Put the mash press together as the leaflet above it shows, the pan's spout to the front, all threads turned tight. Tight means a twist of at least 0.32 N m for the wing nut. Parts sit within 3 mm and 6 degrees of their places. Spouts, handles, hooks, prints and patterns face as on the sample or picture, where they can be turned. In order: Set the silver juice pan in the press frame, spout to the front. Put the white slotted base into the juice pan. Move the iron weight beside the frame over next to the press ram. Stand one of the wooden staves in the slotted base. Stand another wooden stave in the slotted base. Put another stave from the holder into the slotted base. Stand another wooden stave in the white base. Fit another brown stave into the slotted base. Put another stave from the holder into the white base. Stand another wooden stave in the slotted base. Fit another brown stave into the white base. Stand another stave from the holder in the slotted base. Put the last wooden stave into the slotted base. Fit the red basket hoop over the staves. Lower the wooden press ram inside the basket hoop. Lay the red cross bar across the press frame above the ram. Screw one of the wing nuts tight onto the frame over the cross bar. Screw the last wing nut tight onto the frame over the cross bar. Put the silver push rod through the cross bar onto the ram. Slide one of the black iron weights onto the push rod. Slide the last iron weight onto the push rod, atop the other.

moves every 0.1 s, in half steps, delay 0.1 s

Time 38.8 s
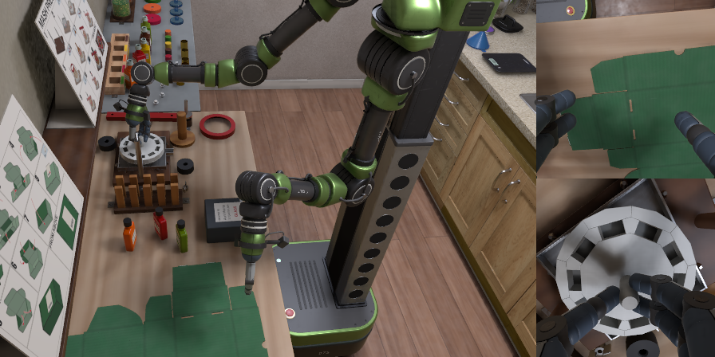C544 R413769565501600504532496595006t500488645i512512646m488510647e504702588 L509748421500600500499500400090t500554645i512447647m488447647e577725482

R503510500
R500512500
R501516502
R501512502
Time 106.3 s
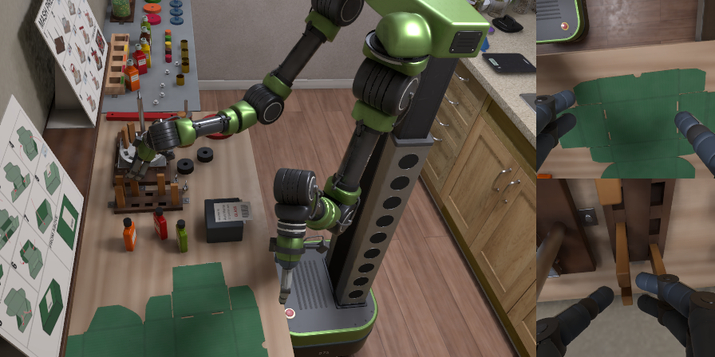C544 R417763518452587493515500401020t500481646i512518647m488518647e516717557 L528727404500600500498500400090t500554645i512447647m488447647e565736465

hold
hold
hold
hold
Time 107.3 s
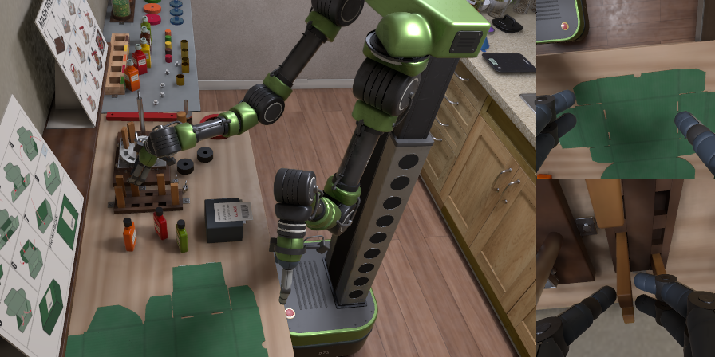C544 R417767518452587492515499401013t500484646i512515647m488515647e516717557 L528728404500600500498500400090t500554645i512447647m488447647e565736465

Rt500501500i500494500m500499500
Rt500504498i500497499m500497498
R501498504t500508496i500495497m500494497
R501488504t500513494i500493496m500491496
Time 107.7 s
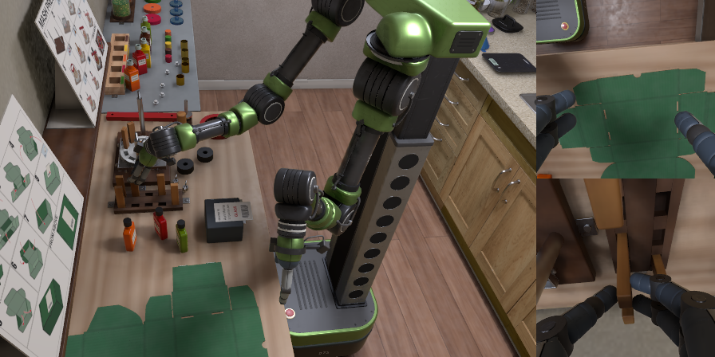C544 R417768518452587493515500401009t500486646i512512648m488512647e516717557 L528727404500600500498500400090t500554645i512447647m488447647e565736465

R501474504
R502464501i500492497
R502464501t500510496
R502472501
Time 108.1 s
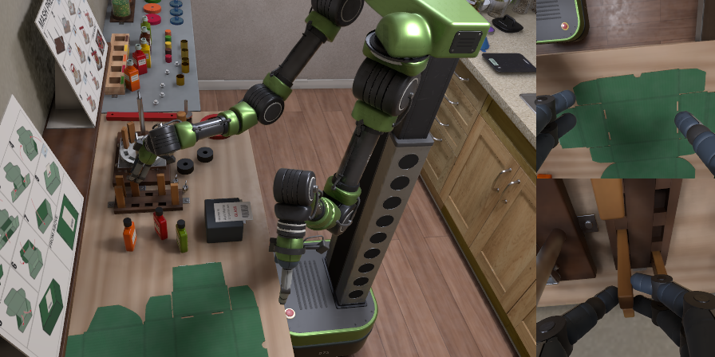C544 R417765518452588493515500401008t500487645i512513646m488512647e516717557 L528728404500600500498500400090t500554645i512447647m488447647e565736465

R505482503
R524480515500502500500
R546474530502504501500
R563470557502506501500
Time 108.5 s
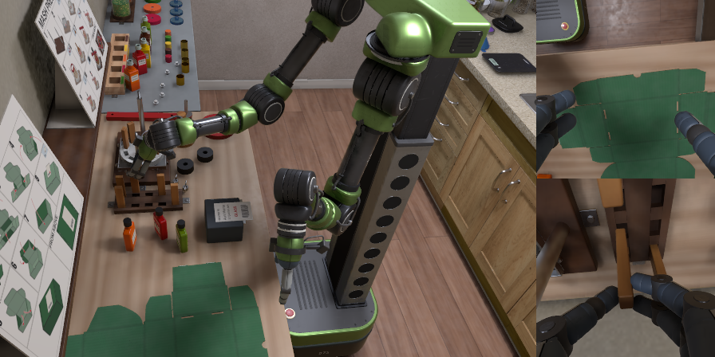C544 R418761519452588493515500401008t500487645i512513646m488512647e516717557 L528728404500600500498500400090t500554645i512447647m488447647e565736465

R570472584502506500500
R565478608501504498500
R558482622503502495500
R552486627502500493500
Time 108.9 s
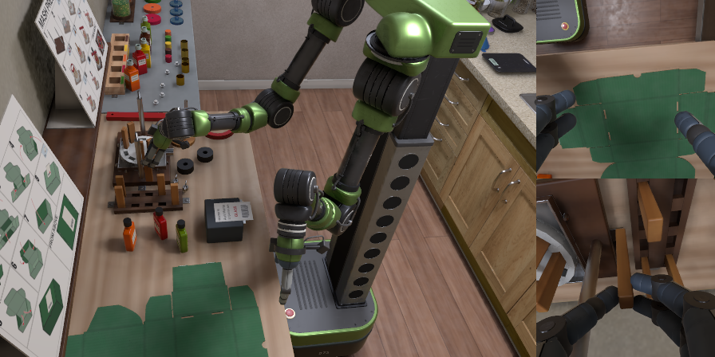C544 R428757530452588495512501401008t500487645i512513646m488512647e525726565 L528727404500600500498500400090t500554645i512447647m488447647e565736465

R548488628
R540488630501500494500
R532488630501500496500
R513486622501498496500
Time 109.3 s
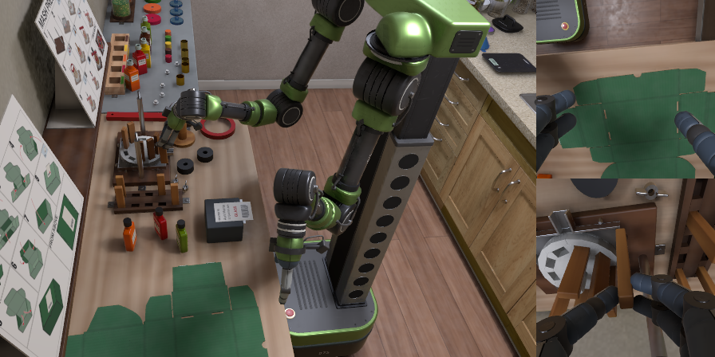C544 R436755551455589496512502401008t500487645i512513646m488512647e534733577 L528727404500600500498500400090t500554645i512447647m488447647e565736465

R496488612
R468488596498498500500
R444492584497498503500
R415492566495496505500
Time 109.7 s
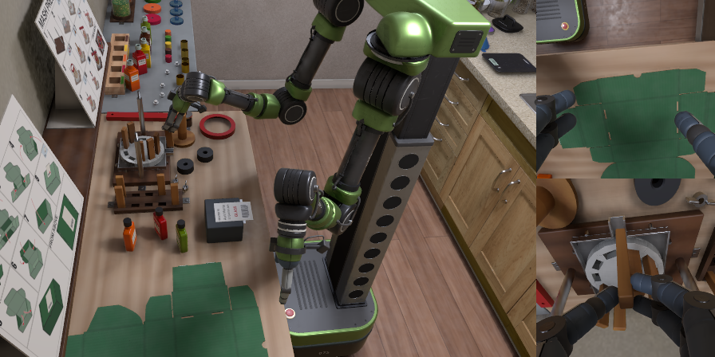C544 R436753570457590495513501401008t500487645i512513646m488512647e538735584 L528727404500600500498500400090t500554645i512447647m488447647e565736465

R397498552496496507500
R398506537496496507500
R413514525496496507500
R446514513
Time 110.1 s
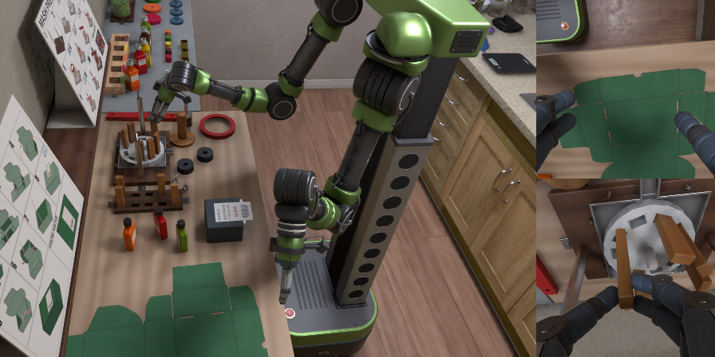C544 R421753579454589492516499401008t500487645i512513646m488512647e528732585 L528727404500600500498500400090t500554645i512447647m488447647e565736465

hold
hold
hold
hold
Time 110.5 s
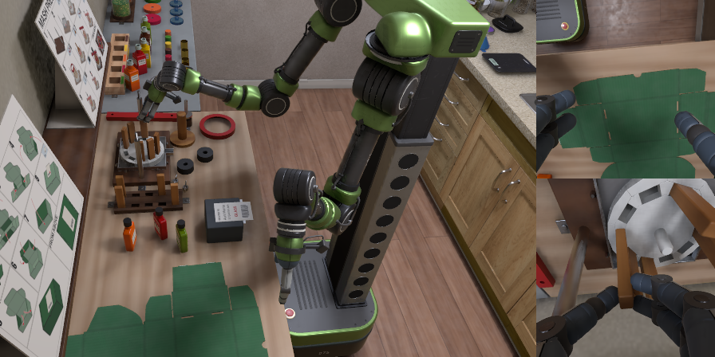C544 R414754580453587490517498401008t500487645i512513646m488512647e524730586 L528727404500600500498500400090t500554645i512447647m488447647e565736465

hold
hold
R492502502
R484504502498498500500
R484508502i500491496
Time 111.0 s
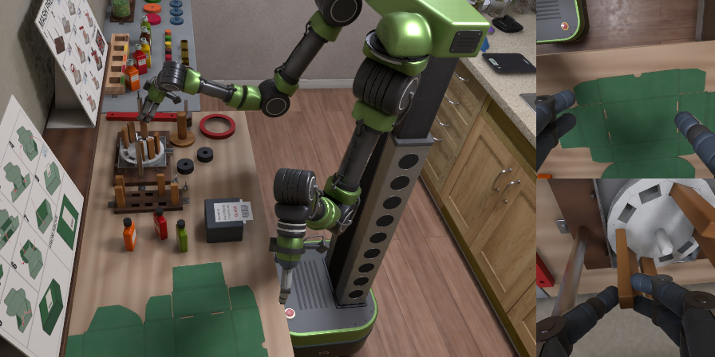C544 R414755580452587490517498401008t500487645i512513646m488512647e524730586 L528727404500600500498500400090t500554645i512447647m488447647e565736465

R492508502
R499510502
R502512501
R502514501
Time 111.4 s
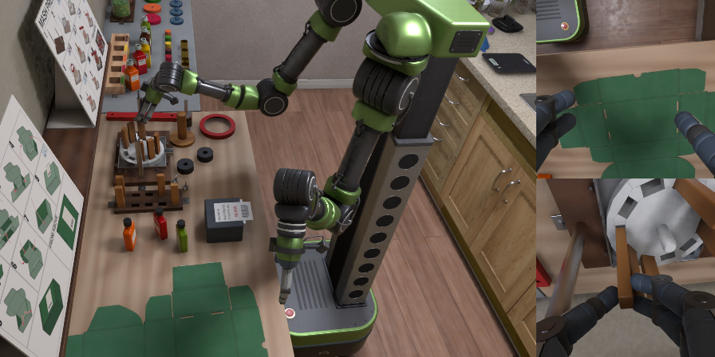C544 R411756580452587489518497402007t500487645i512512646m488512647e523730586 L528727404500600500498500400090t500554645i512447647m488447647e565736465

R502514501
hold
R502504501
hold
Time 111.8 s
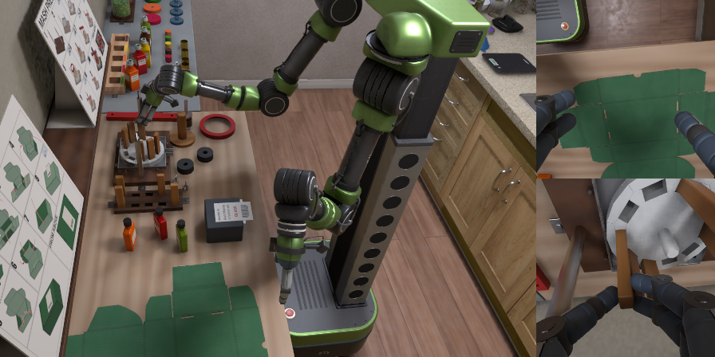C544 R411759580452587489518497402007t500487645i512512646m488512647e524730586 L528727404500600500498500400090t500554645i512447647m488447647e565736465

hold
hold
R502510501 L480502521t500491500i500508500m500508500
R502518501 L457506541499498502500t500487500i500512500m500512500
R502518501 L427512565499498504500t500487500i500511500m500511500
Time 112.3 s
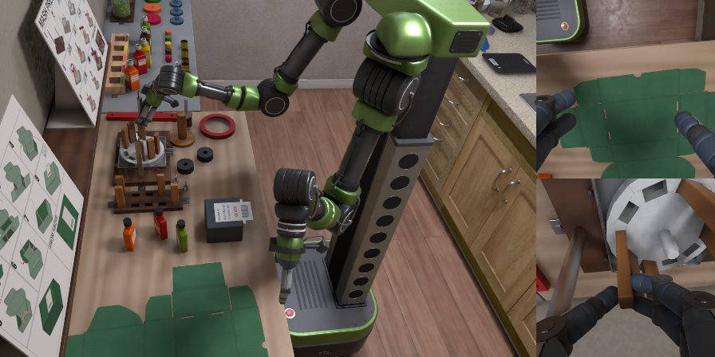C544 R411759580452587489518497402007t500487645i512512646m488512647e524730586 L527728404500600500498500400087t500553645i512448647m488448647e565736466

Rt500507497i500493497m500493497 L412518577499496504500t500488500i500512500m500512500
R500500502t500502499i500498499m500498499 L401522584499496504500t500488500i500512500m500512500
Rt500499500i500501500m500501500 L398526587499496506500t500488500i500512500m500512500
R502494501t500498500i500502500m500502500 L398526587499496506500t500488500i500512500m500512500
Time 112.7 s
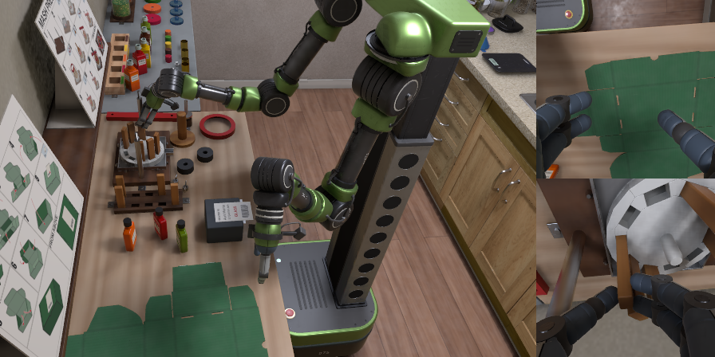C544 R411761580452587489518497402008t500487645i512513646m488512647e524730586 L514730416498600499500499400056t500536645i512463647m488463647e562737470

R502490501t500497500i500503500m500503500 L398526587499496506500t500488500i500512500m500512500
R500474502t500496500i500504500m500504500 L398524587501496506500t500492500
R499456502t500497500i500503500m500504500 L396524587501496506500t500492498i500507498m500507498
R502444501 L395524585501496506500t500497500i500503500m500503500
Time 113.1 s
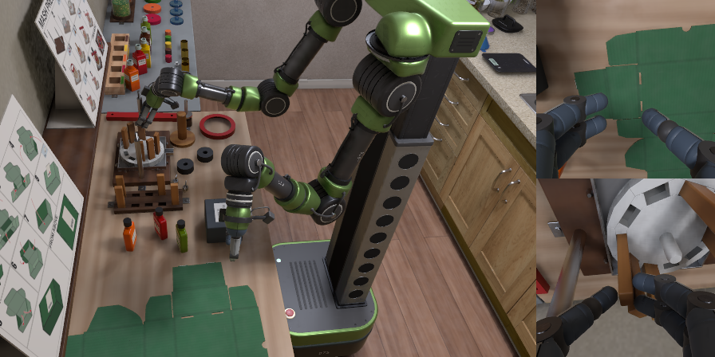C544 R411760580452587489518497402015t500483645i512516646m488515647e524730586 L496735430495600499502499400029t500523645i512477647m488477647e558736475

R510442500500498498500t500496500i500504500m500504500 L397524585499496506500t500492497i500507498m500507498
R534456496502492491500t500493500i500507500m500507500 L397522585499496506500t500482492i500515495m500515495
R560476494503484487500m500506500 L398522587499496506500t500499500i500502500m500502500
R592498490507476478500 L398522587499496506500t500492498i500507498m500507498
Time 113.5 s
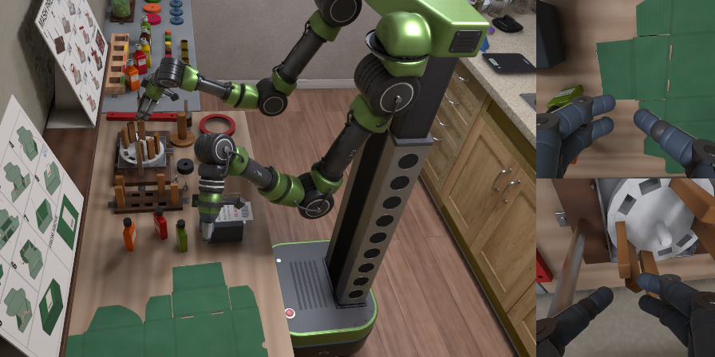C544 R413751580453588489519497402024t500479645i512520646m488520647e522729586 L479739443493600498505499400010t500513642i512485645m488485645e550734478

R614512487508472473500 L399524584499494506500t500511505i500493503m500493503
R628522483511468470500 L411522573501496506500i500495502m500495502
R631526480513466470500 L427520557501496506500
R631528480515466470500 L453512536
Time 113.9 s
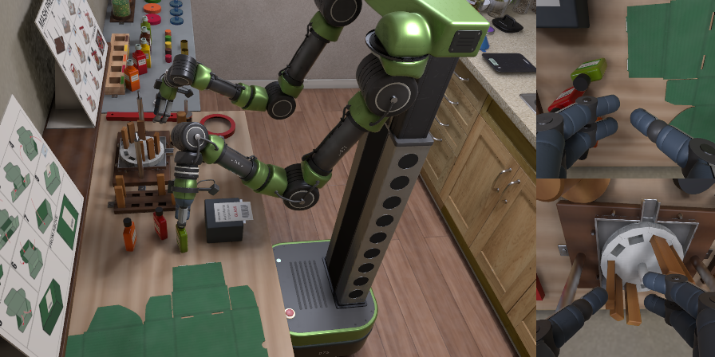C544 R429752578467594487533498405032t500475645i512524646m488524647e531733587 L462743457490599497507498400014t500516644i512485646m488485646e541731482

R631528480517466469500
R634528482520466471500
R634526482522466474500
R634528484522466480500
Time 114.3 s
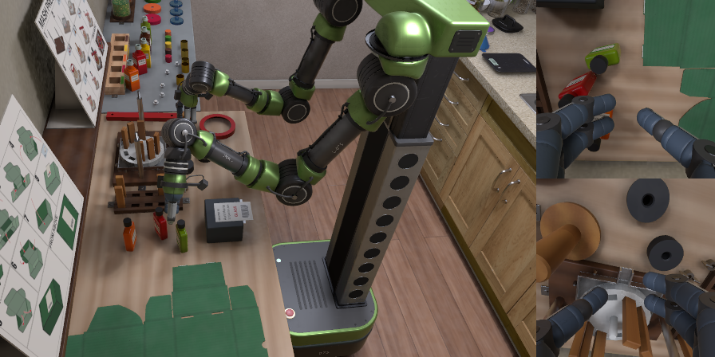C544 R451757575486599492550500414032t500475645i512524646m488524647e544737588 L456745462489599498509499400019t500519645i512483646m488483646e537729484

R635530488522466490500
R638534493516466500500
R638536501510466508500
R636538510503464503500
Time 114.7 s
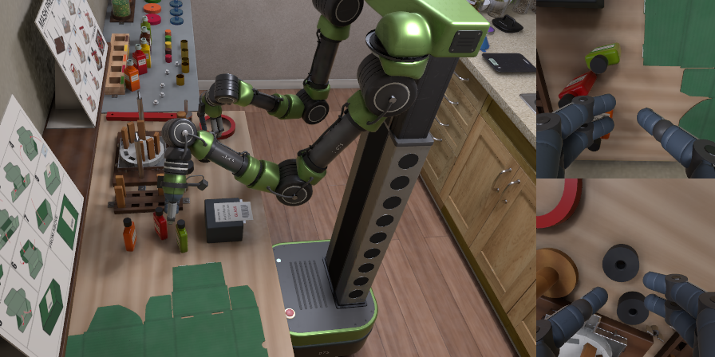C544 R474762573494600502566506425032t500475645i512524646m488524647e562740593 L455745462488599498508499400020t500519645i512483646m488483646e537729484

R628540520497462495500
R609540525494464485500
R586536522496470483500
R553524516497480486500
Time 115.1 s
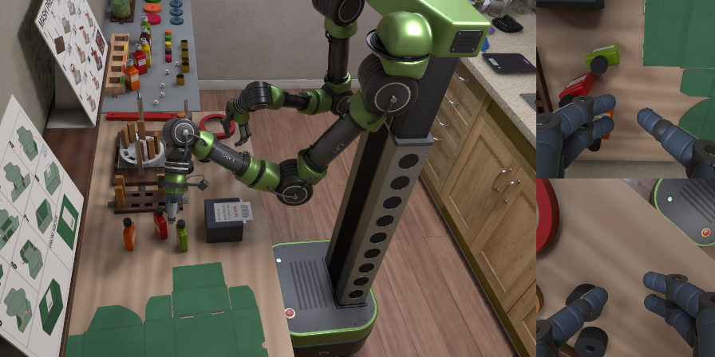C544 R495769575494600501580506441032t500475645i512524646m488524647e584737606 L456745462488599498508499400020t500519645i512483646m488483646e537729484

R529512507
R511504503499496496500
hold
hold
